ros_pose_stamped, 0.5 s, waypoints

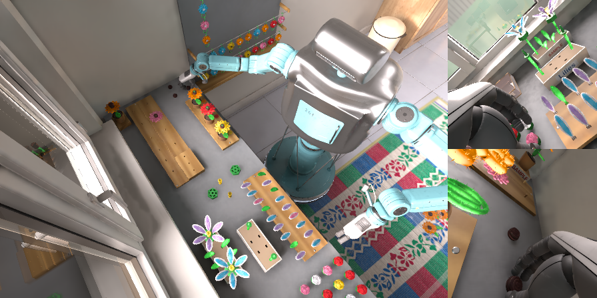R 203 -729 17, -11 -10 -99, 68 -73 0, 23, tips 15 27 125, 24 64 126, 6 67 125. L 471 312 202, 0 0 -100, -97 25 0, 28, tips 15 -25 124, 24 -68 126, 6 -68 125. Base. Camera 880 120 1248, -35 -31 -88, -62 78 -3
right_pose: {position: {x: 0.2028, y: -0.7294, z: 0.0170}, orientation: {x: 0.928, y: 0.365, z: -0.069, w: 0.028}}
right_gripper: {position: 0.0232}
right_thumb: {thumb_x: 0.0147, thumb_y: 0.0274, thumb_z: 0.1247}
right_index: {index_x: 0.0243, index_y: 0.0639, index_z: 0.1259}
right_middle: {middle_x: 0.0061, middle_y: 0.0672, middle_z: 0.1250}
left_pose: {position: {x: 0.4705, y: 0.3116, z: 0.2024}, orientation: {x: 0.614, y: -0.790, z: 0.001, w: 0.001}}
left_gripper: {position: 0.0278}
left_thumb: {thumb_x: 0.0151, thumb_y: -0.0254, thumb_z: 0.1245}
left_index: {index_x: 0.0238, index_y: -0.0680, index_z: 0.1256}
left_middle: {middle_x: 0.0063, middle_y: -0.0685, middle_z: 0.1253}
base: {forward: 0.0000, left: 0.0000, turn_left: 0.000}

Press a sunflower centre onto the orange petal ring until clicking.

right_pose: {position: {x: 0.2028, y: -0.7295, z: 0.0170}, orientation: {x: 0.928, y: 0.365, z: -0.069, w: 0.028}}
right_gripper: {position: 0.0064}
right_thumb: {thumb_x: 0.0153, thumb_y: 0.0328, thumb_z: 0.1233}
right_index: {index_x: 0.0234, index_y: 0.0587, index_z: 0.1250}
right_middle: {middle_x: 0.0061, middle_y: 0.0630, middle_z: 0.1246}
left_pose: {position: {x: 0.4708, y: 0.3113, z: 0.2024}, orientation: {x: 0.614, y: -0.790, z: 0.001, w: 0.001}}
left_gripper: {position: 0.0276}
left_thumb: {thumb_x: 0.0151, thumb_y: -0.0249, thumb_z: 0.1246}
left_index: {index_x: 0.0237, index_y: -0.0681, index_z: 0.1255}
left_middle: {middle_x: 0.0063, middle_y: -0.0683, middle_z: 0.1252}
base: {forward: 0.0001, left: -0.0001, turn_left: 0.000}
